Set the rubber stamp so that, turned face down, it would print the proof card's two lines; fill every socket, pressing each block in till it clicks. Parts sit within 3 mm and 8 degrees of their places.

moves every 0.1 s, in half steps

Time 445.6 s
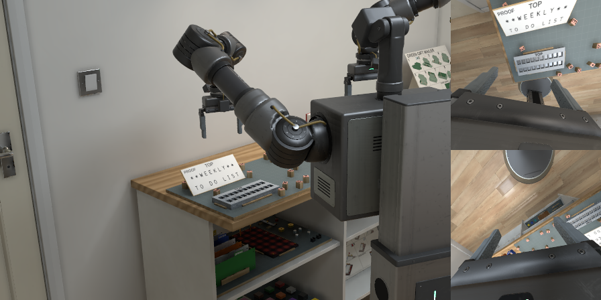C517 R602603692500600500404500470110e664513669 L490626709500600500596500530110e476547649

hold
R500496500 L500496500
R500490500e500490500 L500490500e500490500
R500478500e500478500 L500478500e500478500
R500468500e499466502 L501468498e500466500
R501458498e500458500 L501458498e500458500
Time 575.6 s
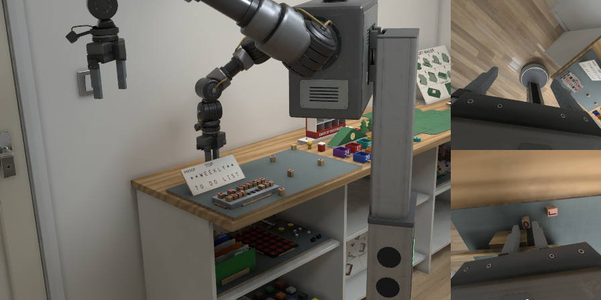C517 R479673758500600499565500576026e524564773 L423569613500600500533500595110e464490567

R500532500
R500518500
R500508500500500500482
R500502500
hold
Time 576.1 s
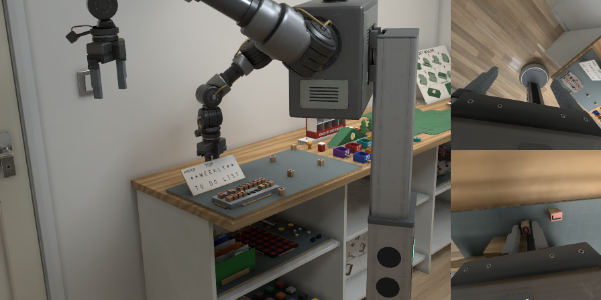C517 R479678758500600499565500576026e523567771 L423569613500600500533500595110e464490567

hold
hold
R500500500
hold
hold
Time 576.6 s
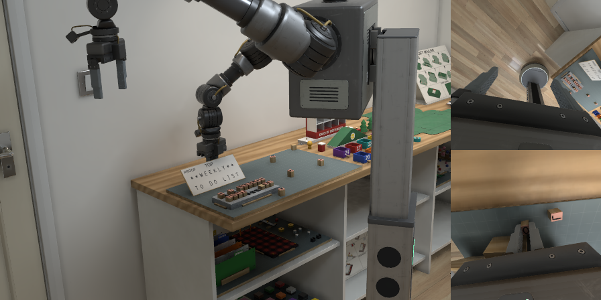C517 R479678758500600500565500576015e524568771 L423569613500600500533500595110e464490567

R500496500
R500478500
R500454500
R500434500
R500422500e507444522
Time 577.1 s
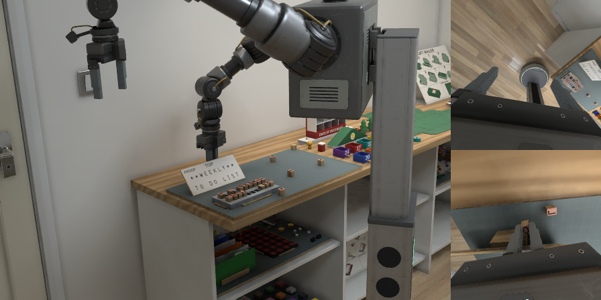C517 R479668758500600500565501576015e525563774 L423569613500600500533500595110e464490567

R500410500
R504408498
R510430485
R523464467501502498500
R543498437501504498500
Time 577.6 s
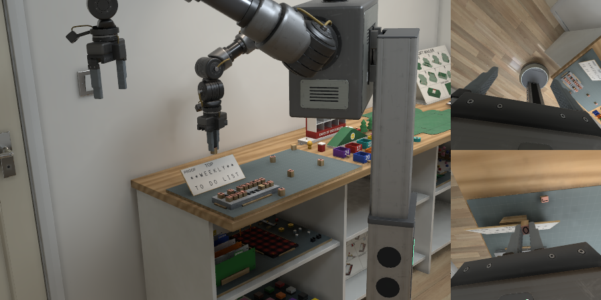C517 R481653754500600500566500575015e527551778 L423569613500600500533500595110e464490567

R561518411500508500500
R575532391500508500500e494530491
R578534386498508499500e485534483
R579534385498508499500
R578534383498510499500
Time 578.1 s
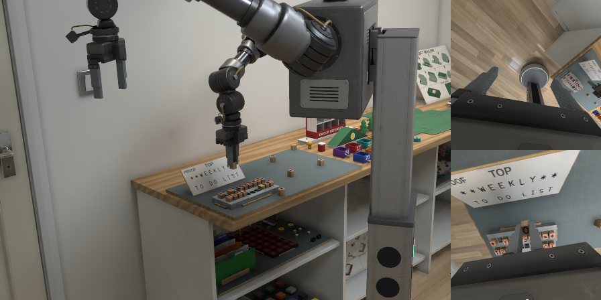C517 R499660728500600500571500570015e525558775 L423569613500600500533500595110e464490567

R574536388500510500500
R571536396500508500500
R556532419
R537524446498504499500
R517512475
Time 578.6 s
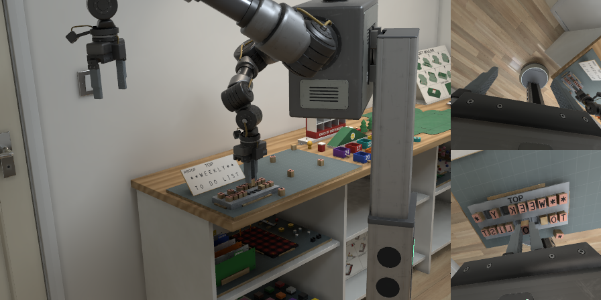C517 R513667708500600500575500566015e518571764 L423569613500600500533500595110e464490567

R507504493
hold
hold
R500500500
R500508500
